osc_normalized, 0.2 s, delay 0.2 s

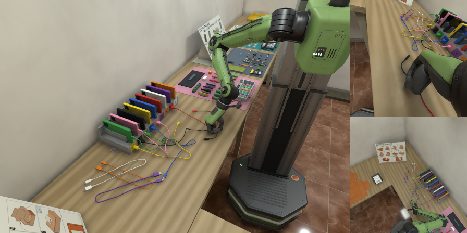R 241 -360 3, 5 20 -98, 62 -77 -13, 0, tips 18 38 106, 20 48 107, 7 45 63, -10 43 56. Base. Camera 1086 -257 789, -73 -28 -63, -34 94 -2

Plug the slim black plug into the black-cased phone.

[-0.073, -0.031, 0.000, -0.004, 0.022, -0.124, 1.00, 0.000, 0.000, 0.000, 0.000, 0.000, 0.000, 0.000, 0.000, 0.000, 0.000, 0.000, 0.000, 0.000, 0.000, 0.000]
